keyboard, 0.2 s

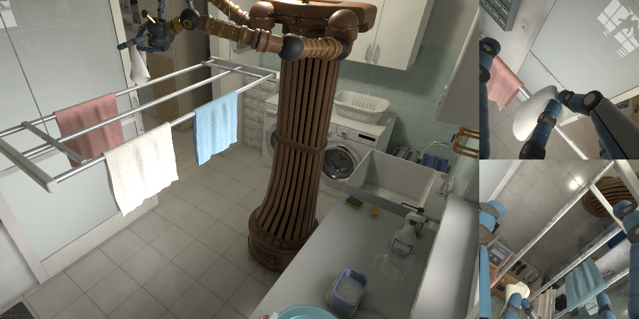R -320 255 1720, 0 100 0, 79 0 -61, 195, tips 0 -110 179, 109 0 179, 0 109 179, -109 0 179. L -439 336 1391, -87 41 29, -34 -90 26, 0, tips 0 12 181, 116 0 177, 1 -6 180, -116 0 177. Camera 2177, 0 56 83, 100 0 0

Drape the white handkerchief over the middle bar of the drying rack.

L> f32 s1 e1 l1
